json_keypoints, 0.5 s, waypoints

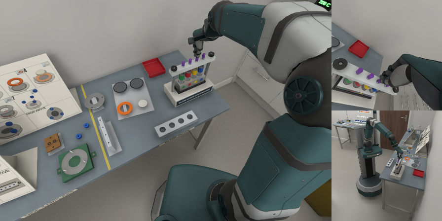R 579 193 1033, 3 -7 -100, 90 43 0, 0, tips 15 42 124, 24 48 125, 6 50 125. Base. Camera 7 190 1462, 51 13 -85, 25 -97 0
{"arm": {"points": [575.7, 201.8, 1152.4, 570.3, 189.0, 1032.8, 588.4, 197.5, 1032.7], "thumb": [14.7, 42.3, 124.3], "index": [23.6, 48.4, 125.0], "middle": [6.3, 50.4, 124.7]}, "base": [0.0, 0.0, 0.000]}

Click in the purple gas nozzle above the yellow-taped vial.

{"arm": {"points": [577.0, 199.2, 1120.8, 571.9, 186.3, 1001.2, 590.1, 194.8, 1001.2], "thumb": [16.5, 54.5, 119.8], "index": [22.4, 45.1, 123.9], "middle": [6.3, 46.4, 122.4]}, "base": [-0.2, 0.0, 0.001]}
